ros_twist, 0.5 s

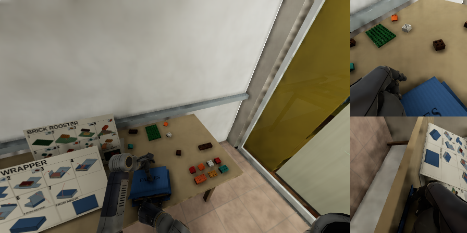R 310 96 773, 72 1 -70, 0 100 2, 51, tips 14 2 125, 14 91 126, 6 44 75, -10 40 66, -21 39 60. L 454 94 814, -20 -35 -92, -98 3 20, 68, tips 15 9 123, 15 -106 124, 6 -44 75, -10 -40 66, -21 -39 60. Base. Camera 118 -7 1444, 79 -6 -61, -7 -100 0

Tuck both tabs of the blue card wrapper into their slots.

right_twist: {linear: {x: 0.004, y: -0.001, z: 0.000}, angular: {x: 0.00, y: 0.00, z: 0.00}}
right_gripper: {position: 0.035}
right_thumb: {thumb_x: -0.001, thumb_y: 0.003, thumb_z: -0.001}
right_index: {index_x: -0.001, index_y: -0.002, index_z: 0.001}
right_middle: {middle_x: 0.000, middle_y: 0.000, middle_z: 0.000}
right_ring: {ring_x: 0.000, ring_y: 0.000, ring_z: 0.000}
right_little: {little_x: 0.000, little_y: 0.000, little_z: 0.000}
left_twist: {linear: {x: 0.003, y: 0.001, z: 0.000}, angular: {x: 0.00, y: 0.01, z: 0.00}}
left_gripper: {position: 0.067}
left_thumb: {thumb_x: 0.001, thumb_y: -0.003, thumb_z: 0.002}
left_index: {index_x: 0.000, index_y: 0.000, index_z: 0.000}
left_middle: {middle_x: 0.000, middle_y: 0.000, middle_z: 0.000}
left_ring: {ring_x: 0.000, ring_y: 0.000, ring_z: 0.000}
left_little: {little_x: 0.000, little_y: 0.000, little_z: 0.000}
cmd_vel: {linear: {x: 0.000, y: 0.000}, angular: {z: 0.000}}
